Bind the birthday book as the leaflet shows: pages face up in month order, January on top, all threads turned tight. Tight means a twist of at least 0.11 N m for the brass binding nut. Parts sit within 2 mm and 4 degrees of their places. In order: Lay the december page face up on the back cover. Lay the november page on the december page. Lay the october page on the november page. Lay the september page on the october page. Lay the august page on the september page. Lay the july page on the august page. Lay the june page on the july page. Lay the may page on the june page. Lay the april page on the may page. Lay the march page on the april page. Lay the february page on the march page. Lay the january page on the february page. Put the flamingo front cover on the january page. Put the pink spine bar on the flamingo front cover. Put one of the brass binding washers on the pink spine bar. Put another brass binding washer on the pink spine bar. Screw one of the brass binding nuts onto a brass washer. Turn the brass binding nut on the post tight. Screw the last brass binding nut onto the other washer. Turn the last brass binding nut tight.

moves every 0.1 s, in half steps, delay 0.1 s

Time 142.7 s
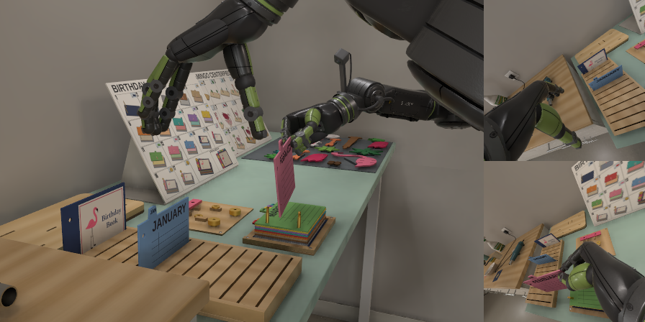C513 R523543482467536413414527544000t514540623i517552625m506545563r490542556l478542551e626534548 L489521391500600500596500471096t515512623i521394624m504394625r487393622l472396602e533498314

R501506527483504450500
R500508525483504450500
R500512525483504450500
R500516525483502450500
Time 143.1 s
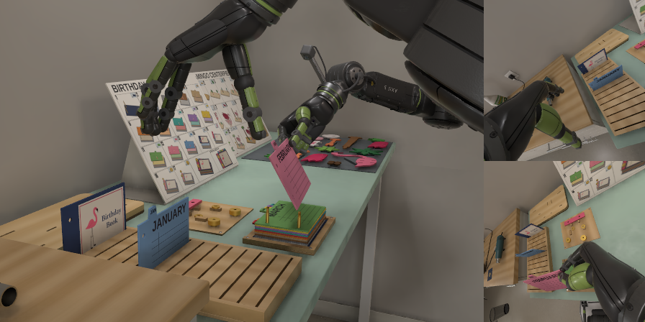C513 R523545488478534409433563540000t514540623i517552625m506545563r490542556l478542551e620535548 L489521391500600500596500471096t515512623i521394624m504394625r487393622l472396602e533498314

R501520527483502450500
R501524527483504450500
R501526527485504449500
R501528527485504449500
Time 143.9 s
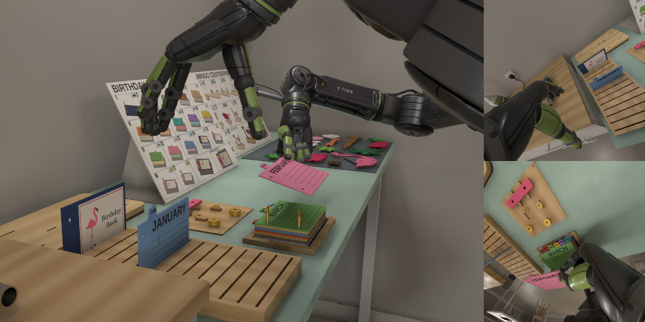C513 R523556500493519402500598519000t514540623i517552625m506545563r490542556l478542551e601539544 L489521391500600500596500471096t515512623i521394624m504394625r487393622l472396602e533498314

R502526512492502474500
R501526506497502486500
R501524502
R502516499
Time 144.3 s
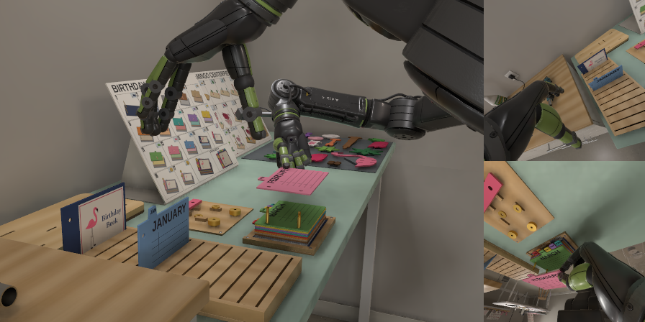C513 R523562503495513401520597512000t514540623i517552625m506545563r490542556l478542551e597540542 L489521391500600500596500471096t515512623i521394624m504394625r487393622l472396602e533498314

R501506497500500500500
hold
R502500499
hold
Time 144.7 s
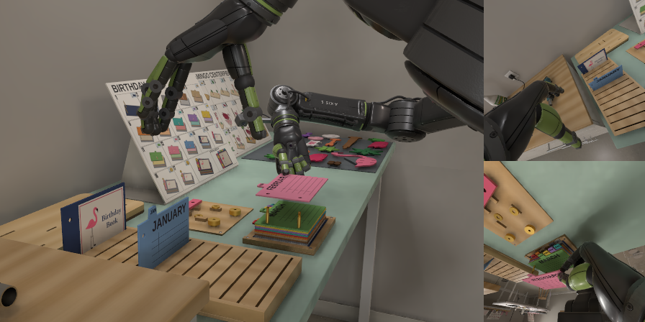C513 R523564503495513401520597511000t514540623i517552625m506545563r490542556l478542551e596541541 L489521391500600500596500471096t515512623i521394624m504394625r487393622l472396602e533498314

Rt506524489r500501500
hold
hold
R502500499503500501500
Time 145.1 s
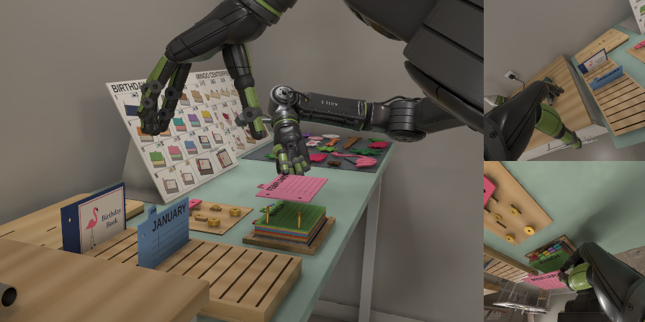C513 R523564503495513401520597512000t515540623i517552625m506545563r490543556l478542551e597541541 L489521391500600500596500471096t515512623i521394624m504394625r487393622l472396602e533498314

R503504498505500502500
R503510498
R502518499
R502520499
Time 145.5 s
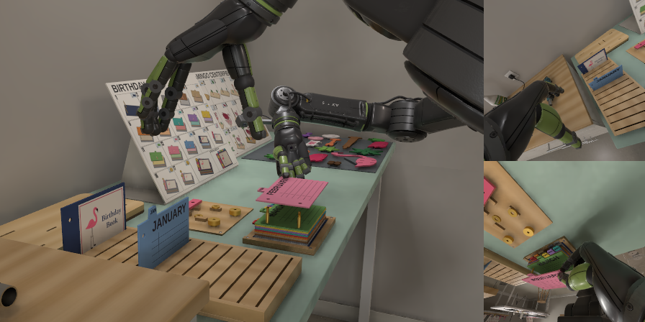C513 R523566503495515401519597514000t515540623i517552625m506545563r490543556l478542551e597541542 L489521391500600500596500471096t515512623i521394624m504394625r487393622l472396602e533498314

R502520499
R500518500
R500520500
R501520497
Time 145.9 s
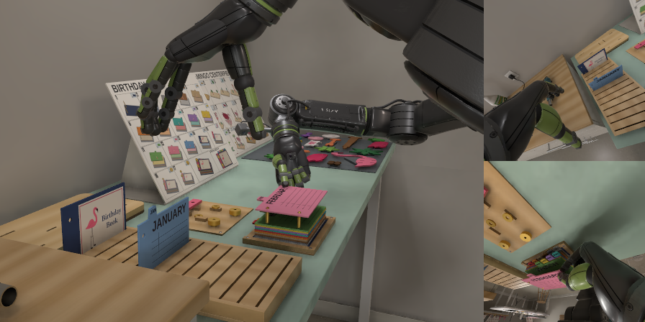C513 R523571503495515401519597514000t515540623i517552625m506545563r490543556l478542551e597543541 L489521391500600500596500471096t515512623i521394624m504394625r487393622l472396602e533498314

R503516496
R503508498
R502502499
hold
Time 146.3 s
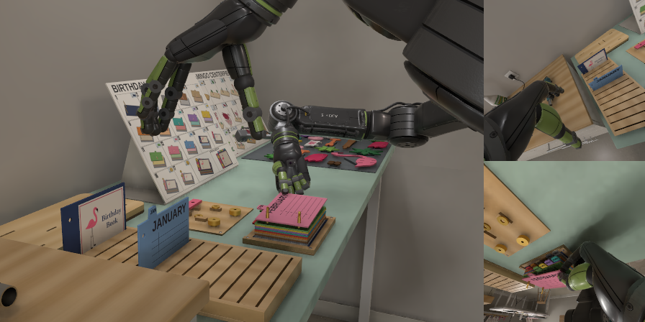C513 R523574502495515401520597514000t515540623i517552625m506545563r490543556l478542551e597544540 L489521391500600500596500471096t515512623i521394624m504394625r487393622l472396602e533498314

R502498499
hold
hold
R502490499506500499500
R502484499511500496500
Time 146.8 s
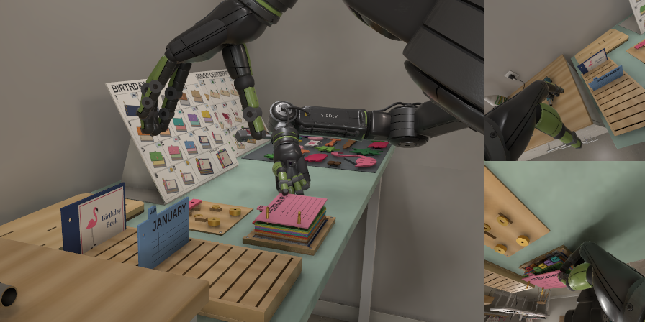C513 R523575502495516401520597514000t515540623i517552625m506545563r490543556l478542551e597544540 L489521391500600500596500471096t515512623i521394624m504394625r487393622l472396602e533498314

R501482497513500495500
R501486497511500496500t505518492i503483492
Rt502506498i501494498
R502496499502500499500t500499500i499501500
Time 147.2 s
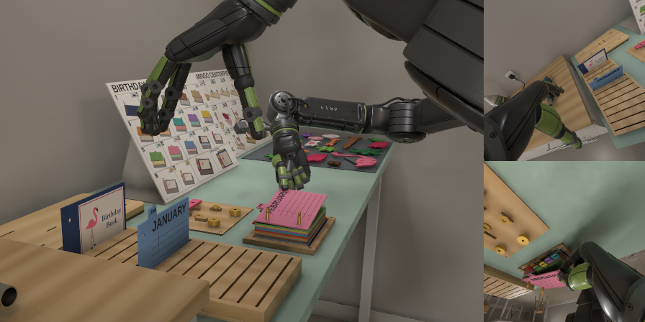C513 R523572502495524403523595523000t515540623i518552626m506545563r490543556l478542551e596542541 L489521391500600500596500471096t515512623i521394624m504394625r487393622l472396602e533498314

Rt499496500i499503500
Ri499503500
Rt500498500
Rt501500500
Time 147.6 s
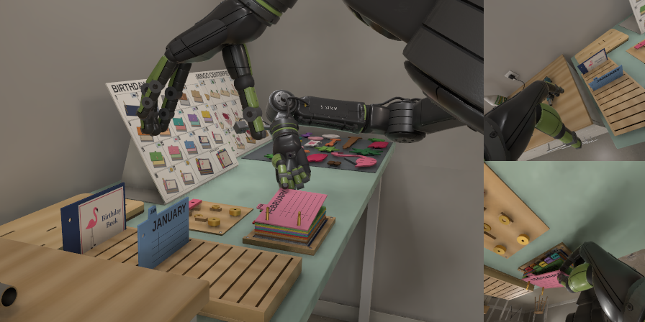C513 R523572502495525403523595523000t514537623i516555626m506545563r490543556l478542551e596542541 L489521391500600500596500471096t515512623i521394624m504394625r487393622l472396602e533498314

hold
Rt500501500
R501498502504500500500
R502498503508500498500
R504498507515500494500
R506496510518500492500
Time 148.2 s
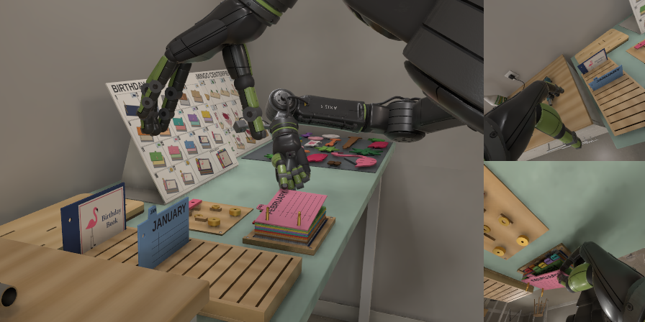C513 R523572503495527404523594525000t515537624i516556626m506545563r490543556l478542551e596541541 L489521391500600500596500471096t515512623i521394624m504394625r487393622l472396602e533498314

R507492517517500493500
R508484523511500496500
R507462521t500499500i500502499m500500502r500499502l500499501
R505442513503498505500i500502500m500498504r500498503l501498503e501466511
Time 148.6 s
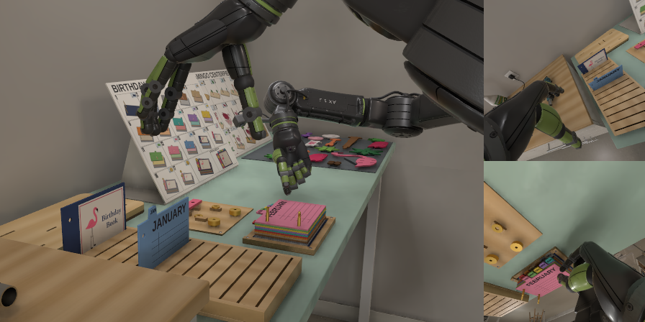C513 R524571506497538407528589535000t515537624i516556626m506545563r490543556l478542551e595538542 L489521391500600500596500471096t515512623i521394624m504394625r487393622l472396602e533498314

R492442493505494520500t500498501m500497505r500497504l501497504e507464512
R475452473506492536500m500499506r500499506l501499505e508476509
R466462460509490545500i500501500r500499505
R462470457511490549500m500501504r500500504l500500502
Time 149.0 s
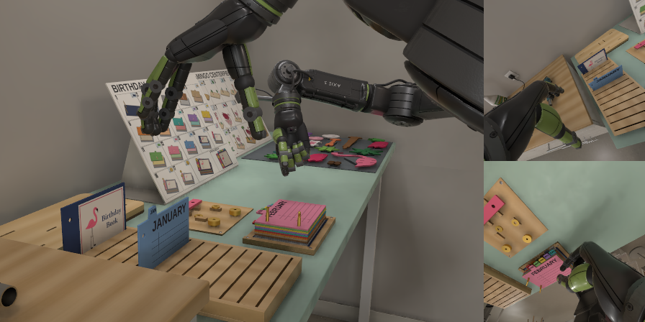C513 R522560506494541409514591540000t514535624i516558626m506543569r490540561l479539555e596532544 L489521391500600500596500471096t515512623i521394624m504394625r487393622l472396602e533498314

R462474457510488550500l500500502
R462478457508488551500m500500502r500500502e505518497
R462484457511490551500m500500502l500500502
R461490455511490551500
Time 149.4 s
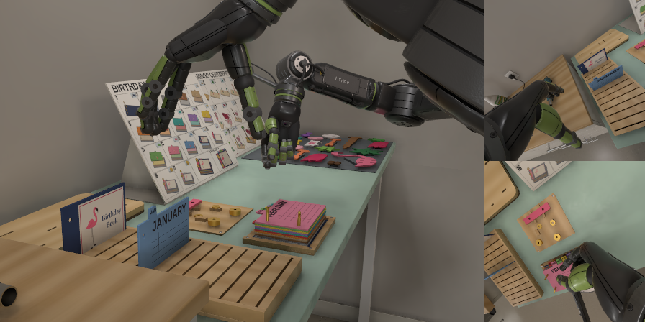C513 R513555497487545412478586547001t515535625i516559626m506543573r490540565l479539558e597533544 L489521391500600500596500471096t515512623i521394624m504394625r487393622l472396602e533498314

R461494455510490550500
R462498457510490550500
R462500457510490550500
R462502457509490552500
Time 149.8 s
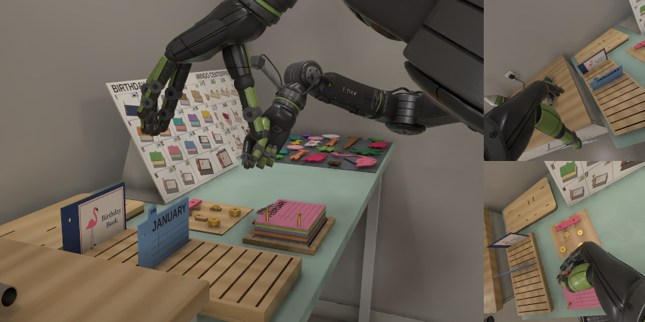C513 R504553487477545414445566550001t515535625i516559626m506543574r490540566l479539560e597538543 L489521391500600500596500471096t515512623i521394624m504394625r487393622l472396602e533498314

R462502457509490552500
R462502457510490550500
R462502457510490550500
R461504455510490550500
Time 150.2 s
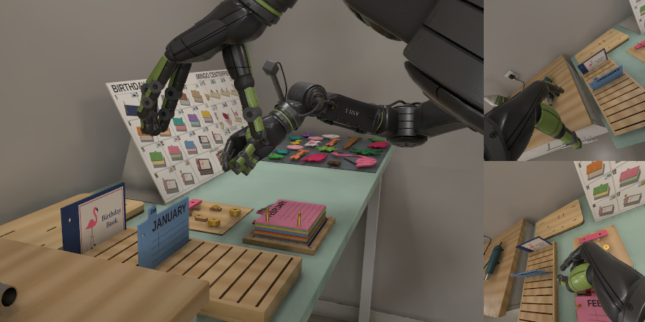C513 R494554478468541415420537548001t515535625i516559626m506543574r490540566l479539560e596545540 L489521391500600500596500471096t515512623i521394624m504394625r487393622l472396602e533498314

R459512447509490545500
R458522438508492539500
R463530438506496527500
R470534443502498512500
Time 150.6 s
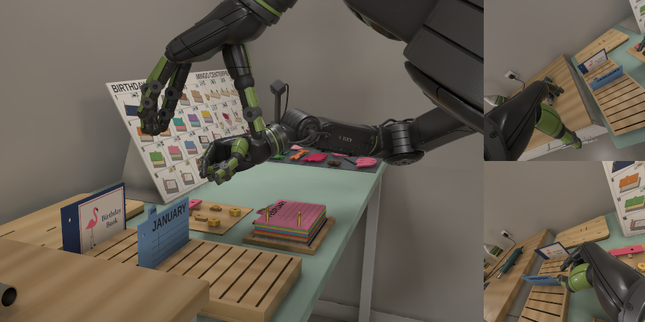C513 R485556467461536415410504543001t515535625i516559626m506543574r490540566l479539560e591555532 L489521391500600500596500471096t515512623i521394624m504394625r487393622l472396602e533498314

R481528458
R490518474
R498508488
hold
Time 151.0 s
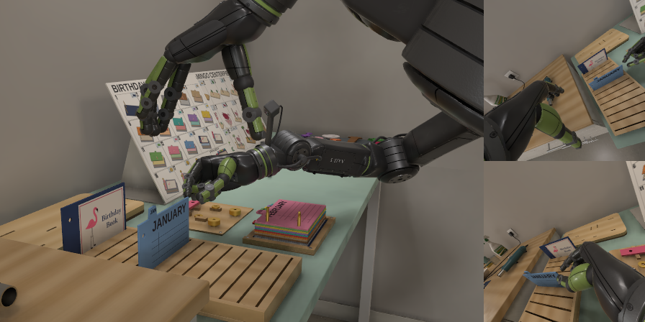C513 R480562457461534415409499542001t515535625i516559626m506543574r490540566l479539560e586562525 L489521391500600500596500471096t515512623i521394624m504394625r487393622l472396602e533498314

hold
R499502494498502501500
R495504487497502499500
R494506485
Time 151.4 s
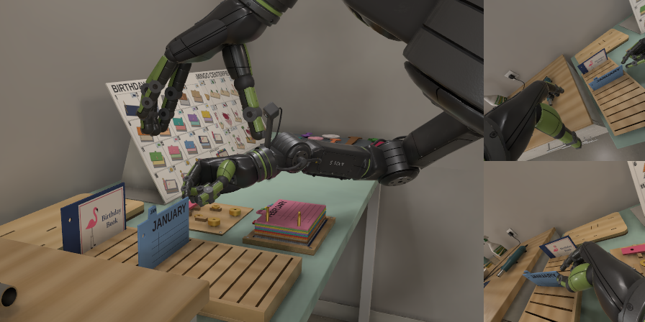C513 R479563456460534415409499542001t515535625i516559626m506543574r490540566l479539560e586563523 L489521391500600500596500471096t515512623i521394624m504394625r487393622l472396602e533498314

R494504485
R497504486
R499502489t500506500i500495500
R500500496
